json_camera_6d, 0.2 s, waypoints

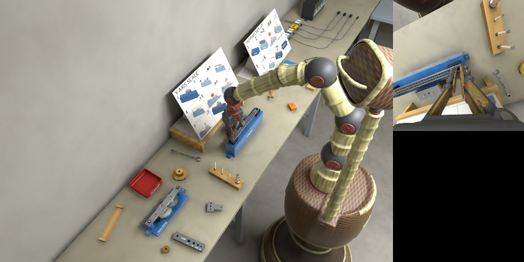R 177 26 1764, 6 65 76, -82 47 -34, 7. Base. Camera 1472, -7 -66 -75
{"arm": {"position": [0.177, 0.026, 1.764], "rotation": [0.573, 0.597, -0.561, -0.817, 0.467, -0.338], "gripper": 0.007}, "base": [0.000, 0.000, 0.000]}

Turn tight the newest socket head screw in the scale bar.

{"arm": {"position": [0.179, 0.025, 1.765], "rotation": [0.061, 0.752, -0.656, -0.996, 0.085, 0.004], "gripper": 0.000}, "base": [0.000, 0.000, 0.000]}
